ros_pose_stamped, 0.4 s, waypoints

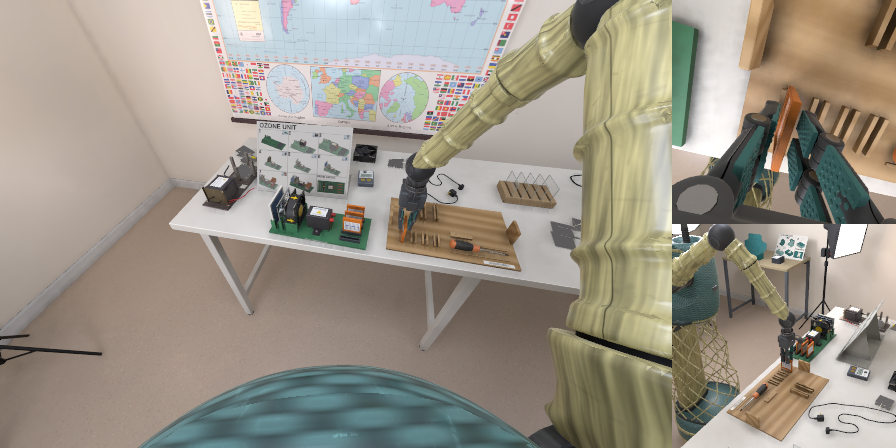R 756 -289 89, 0 -1 -100, -27 -96 1, 20. Camera 131 -5 732, 70 -4 -72, -5 -100 0
pose: {position: {x: 0.7561, y: -0.2894, z: 0.0890}, orientation: {x: 0.991, y: -0.136, z: 0.000, w: 0.004}}
gripper: {position: 0.0202}

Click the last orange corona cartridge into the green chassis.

pose: {position: {x: 0.7562, y: -0.2899, z: 0.0807}, orientation: {x: 0.991, y: -0.136, z: 0.001, w: 0.000}}
